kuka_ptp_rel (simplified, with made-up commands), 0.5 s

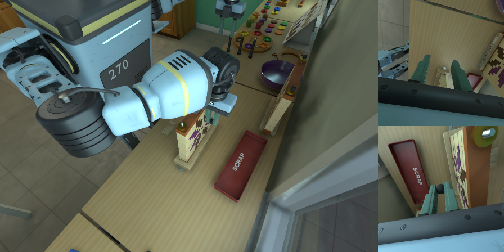R joints 112 17 -96 87 100 -87 -20, 478 -41 277, 0 1 -100, -100 0 0, 15. L joints 111 81 -79 123 103 -106 -45, 329 390 344, 0 0 -100, 100 0 0, 42. Torso joints 501. Base. Camera 600 -377 733, -31 49 -81, 86 51 -2

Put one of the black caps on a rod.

R: PTP_REL {A1 4.12, A2 -13.33, A3 4.47, A4 -6.06, A5 4.13, A6 -4.02, A7 8.01}
R: GRIP(0.4)
L: PTP_REL {A1 0.11, A2 0.02, A3 0.08, A4 0.00, A5 0.05, A6 -0.07, A7 0.00}
